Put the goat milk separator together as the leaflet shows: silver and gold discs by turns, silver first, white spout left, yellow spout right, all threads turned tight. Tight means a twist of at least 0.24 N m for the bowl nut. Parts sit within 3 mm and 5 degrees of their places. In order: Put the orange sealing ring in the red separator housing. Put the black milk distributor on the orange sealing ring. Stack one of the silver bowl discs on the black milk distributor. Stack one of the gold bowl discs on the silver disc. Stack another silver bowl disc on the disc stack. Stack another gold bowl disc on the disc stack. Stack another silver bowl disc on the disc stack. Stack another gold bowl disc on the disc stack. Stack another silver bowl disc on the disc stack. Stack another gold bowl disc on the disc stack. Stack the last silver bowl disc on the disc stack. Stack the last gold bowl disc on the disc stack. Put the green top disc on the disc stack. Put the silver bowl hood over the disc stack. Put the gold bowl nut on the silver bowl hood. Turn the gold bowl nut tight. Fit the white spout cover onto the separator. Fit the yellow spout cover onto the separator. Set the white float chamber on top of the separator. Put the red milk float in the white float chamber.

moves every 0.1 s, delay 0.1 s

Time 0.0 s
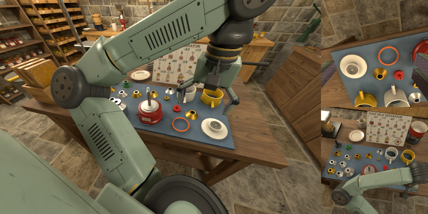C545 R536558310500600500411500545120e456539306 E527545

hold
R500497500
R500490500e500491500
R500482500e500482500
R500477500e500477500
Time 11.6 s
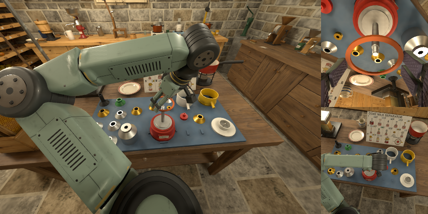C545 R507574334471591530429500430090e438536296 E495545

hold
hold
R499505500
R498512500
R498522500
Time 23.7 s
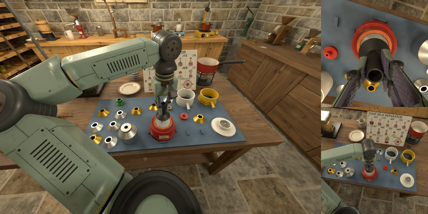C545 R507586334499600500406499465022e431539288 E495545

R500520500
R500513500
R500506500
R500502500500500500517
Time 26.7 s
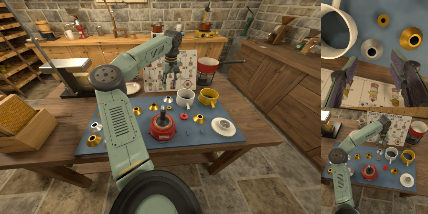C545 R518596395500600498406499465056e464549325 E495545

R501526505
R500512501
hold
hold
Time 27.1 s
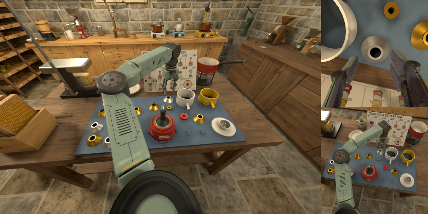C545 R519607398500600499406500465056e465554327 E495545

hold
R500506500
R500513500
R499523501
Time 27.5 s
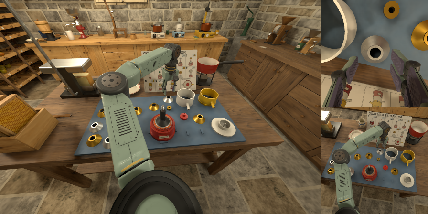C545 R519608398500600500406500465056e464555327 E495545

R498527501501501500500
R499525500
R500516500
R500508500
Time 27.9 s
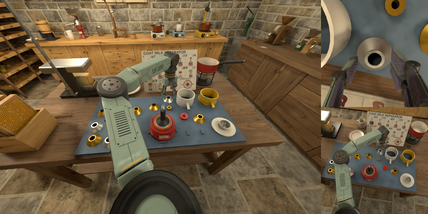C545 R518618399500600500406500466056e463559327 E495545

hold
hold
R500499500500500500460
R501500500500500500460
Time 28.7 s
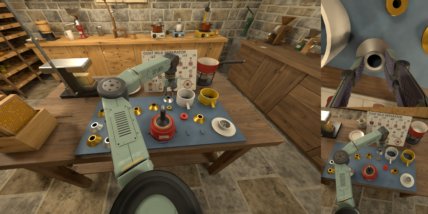C545 R518619399500600500406500466034e463560327 E495545

hold
hold
hold
hold
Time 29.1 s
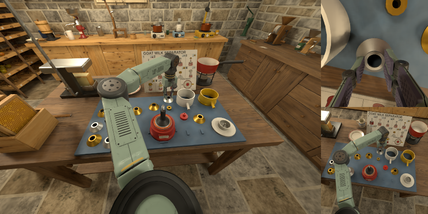C545 R518619399500600501406500466033e463560327 E495545

R500495500
R500487498
R498475490
R496466480
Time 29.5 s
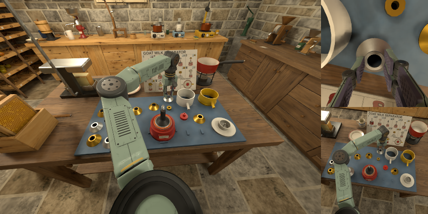C545 R518616398500600500406500466032e462559327 E495545

R494459471
R494458466
R494459465
R494459465
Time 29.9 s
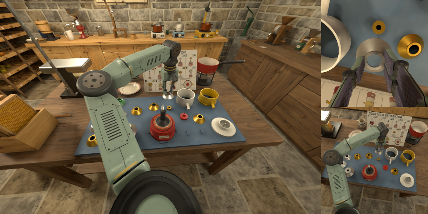C545 R516599386500600502406500466032e456550320 E495545

R494458465e487474477
R494457464
R493457464
R494459465
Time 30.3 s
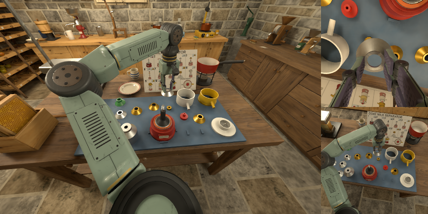C545 R513582372500600501406500466032e450540311 E495545

R493460463
R494463461e488490481
R492472456e483501483
R491483451
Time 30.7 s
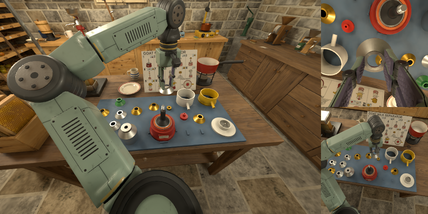C545 R511567356500600502406501466032e445533302 E495545

R491498452
R492508455
R494512468
R497509480
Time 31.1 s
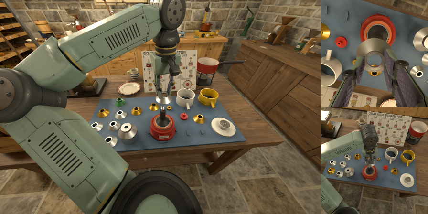C545 R507566337500600502406500466032e436535293 E495545

R499505491
hold
hold
hold
R500506501
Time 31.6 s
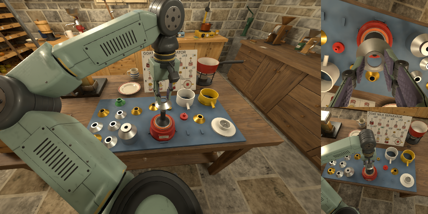C545 R507568334500600500406500466032e434537290 E495545

R500513501
R500521500
R499524500
R499526500
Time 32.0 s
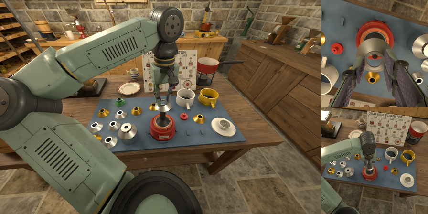C545 R507573334500600500406500466032e433539290 E495545

R500526500e495509499
R500528500
R500529500
R500530500
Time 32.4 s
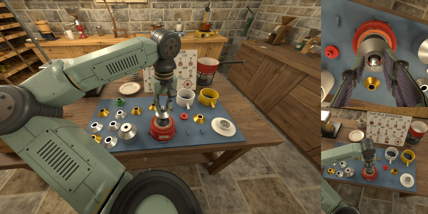C545 R507584334500600500406500466032e430543290 E495545

R500529500
R500522499
R500514500
R500506500
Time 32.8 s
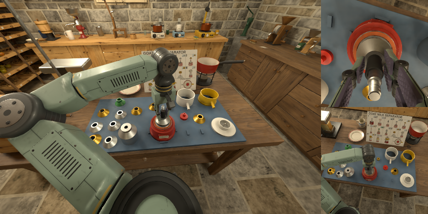C545 R507596334500600500406500466032e428549291 E495545

R500503500500500500518
hold
hold
hold
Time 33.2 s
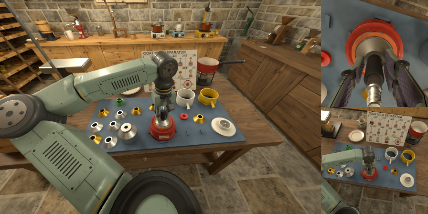C545 R507598334500600500406500466037e428549291 E495545

hold
hold
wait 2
R500494500
R500488502500500500505
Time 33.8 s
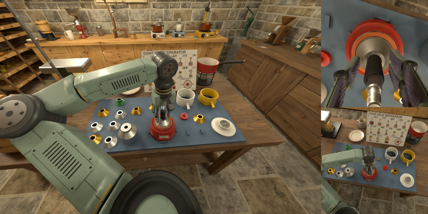C545 R507598334500600500406500466051e428549291 E495545

R497486512
R493490524
R489501536
R487511543500499500500e506507514
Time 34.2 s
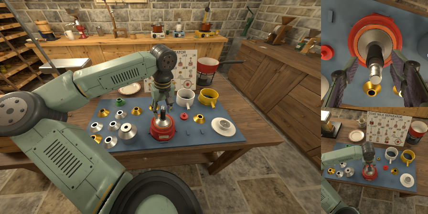C545 R505593339500600500406500466056e429548293 E495545

R485517547e507509516
R485518548e508510517
R486518547
R486518547
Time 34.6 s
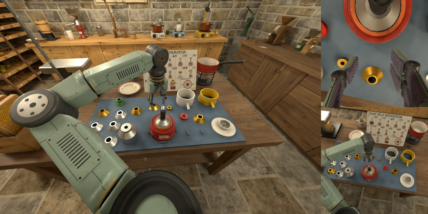C545 R500598357500600499406500465056e432552299 E495545

R487516544
R489514539
R491511530
R494507519
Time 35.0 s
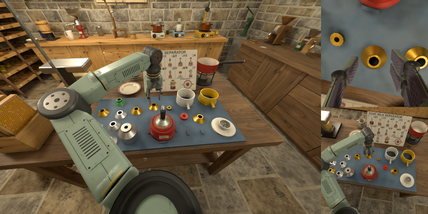C545 R494605375500600499406500465056e437556307 E495545

R497504509
R500501503500500500500
hold
hold
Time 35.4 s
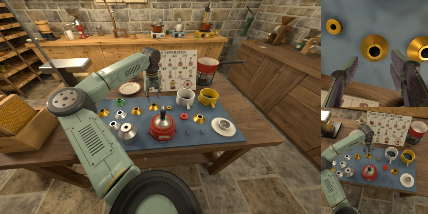C545 R493607380500600500406500465056e439558309 E495545

R500506499
R500513499
R500522499501500500500
R500527499
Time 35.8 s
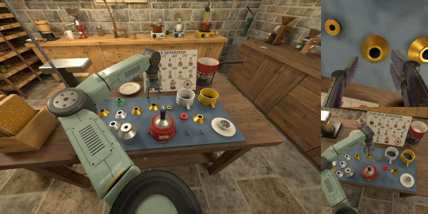C545 R493609380500600499406500465056e438559309 E495545

R500524499
R500517500
R500508500
hold
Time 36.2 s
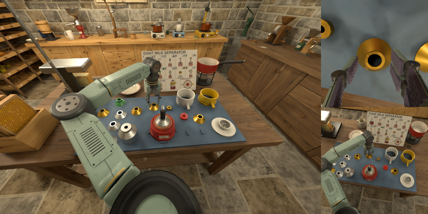C545 R493619380500600500406500465056e437563309 E495545

hold
R500500500500500500460
R500500500500500500460
R500500500500500500460
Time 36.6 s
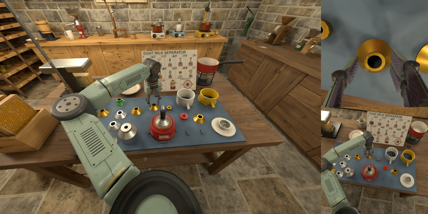C545 R493619380500600500406500465052e437564309 E495545

R500500500500500500460
R500500500500500500460
hold
hold
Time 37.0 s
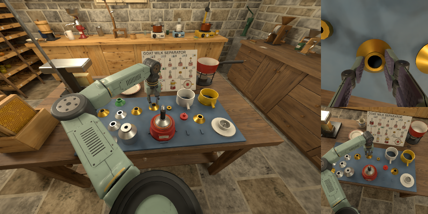C545 R493619380500600500406500465034e437564309 E495545

hold
hold
hold
hold
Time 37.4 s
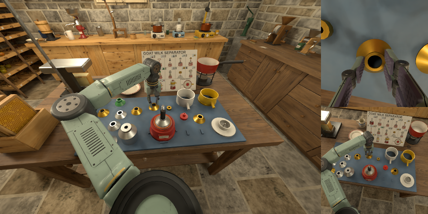C545 R493619380500600500406500465033e437564309 E495545

hold
R500494500
R501486499
R502473493
R504463486
R506455480
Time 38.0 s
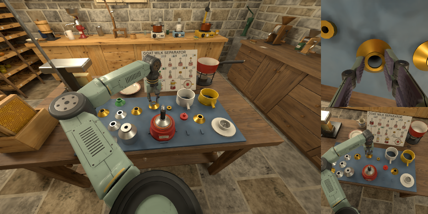C545 R493614378500600500406500465033e437561308 E495545

R508452476
R508452475
R508453475
R508452475
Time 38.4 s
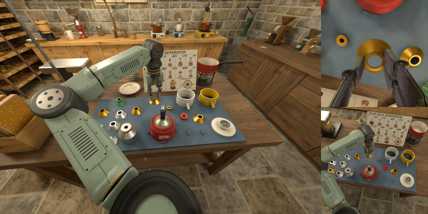C545 R496595370500600501406500465033e436551304 E495545

R508452475
R508453474
R509455471
R511464465
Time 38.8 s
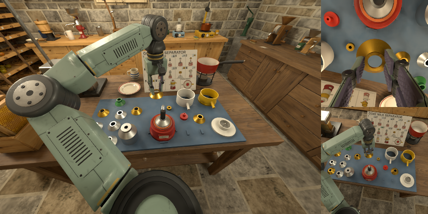C545 R499575359500600501406500465033e437541299 E495545

R513475458e498483482
R513492456e493490481
R513506458e491497484
R510512469
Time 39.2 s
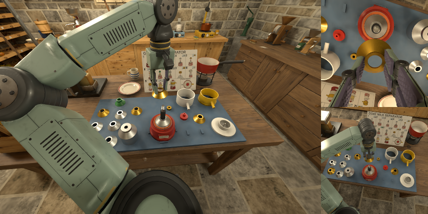C545 R504564343500600501406500465033e436535292 E495545

R506510480
R502505491
hold
hold
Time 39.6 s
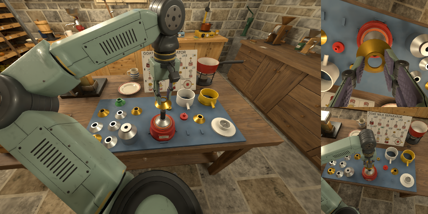C545 R507568334500600501406500465033e434535289 E495545

hold
hold
R501506501500500501500
R501513501500500502500
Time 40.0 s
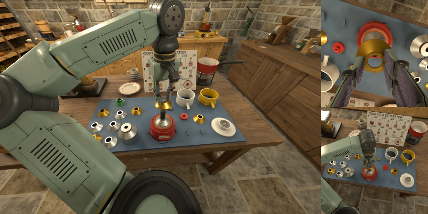C545 R507568334500600500406500465033e434535289 E495545

R501521501
R500524500
R500526500
R500525500
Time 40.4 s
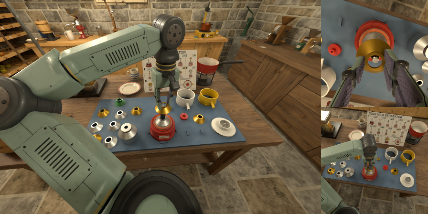C545 R507577334498600500406498465033e433538290 E495545

R500526500e495509500
R500528500e495509499
R500529500
R500530500
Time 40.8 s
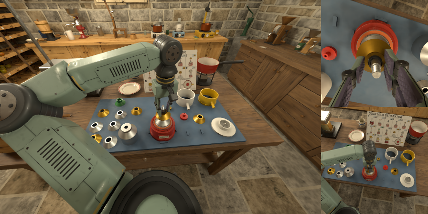C545 R507588334498600500406498465033e431542290 E495545

R500522500
R500513500
R500506500
R500503500500500500517
